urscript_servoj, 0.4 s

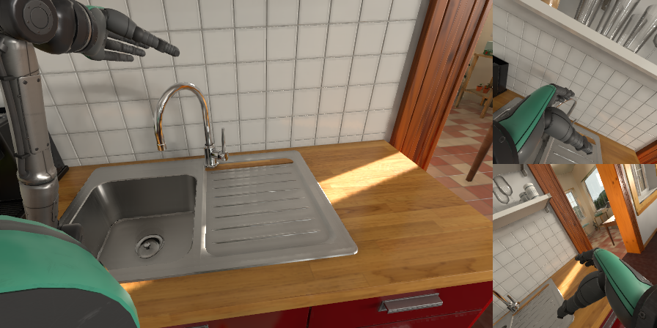R joints 21 28 -13 132 38 -54 74, 491 -54 1187, 30 89 -33, 95 -25 18, 96, tips 15 -12 123, 21 106 124, 4 106 125, -13 107 122, -28 104 102. L joints 24 50 45 134 36 -101 85, 386 483 1349, 89 -17 -42, -23 -97 -10, 96, tips 15 12 123, 21 -106 124, 4 -106 125, -13 -107 122, -28 -104 102. Torso joints 321. Camera 95 56 1400, 66 54 -52, 62 -79 -3
servoj([0.3585, 0.4813, -0.2231, 2.2953, 0.6701, -0.9419, 1.2909]) # right
rq_move(0) # right
set_thumb([0.015, -0.012, 0.123]) # right
set_index([0.021, 0.106, 0.124]) # right
set_middle([0.004, 0.106, 0.125]) # right
set_ring([-0.013, 0.107, 0.122]) # right
set_little([-0.028, 0.104, 0.102]) # right
servoj([0.4142, 0.8643, 0.7767, 2.3365, 0.6363, -1.7645, 1.4874]) # left
rq_move(0) # left
set_thumb([0.015, 0.012, 0.123]) # left
set_index([0.021, -0.106, 0.124]) # left
set_middle([0.004, -0.106, 0.125]) # left
set_ring([-0.013, -0.107, 0.122]) # left
set_little([-0.028, -0.104, 0.102]) # left
set_torso([0.321])

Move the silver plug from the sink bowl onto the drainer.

servoj([0.3429, 0.4674, -0.2191, 2.2901, 0.6670, -0.9378, 1.2713]) # right
servoj([0.4491, 0.8230, 0.7534, 2.3406, 0.6018, -1.7873, 1.4548]) # left
set_torso([0.325])
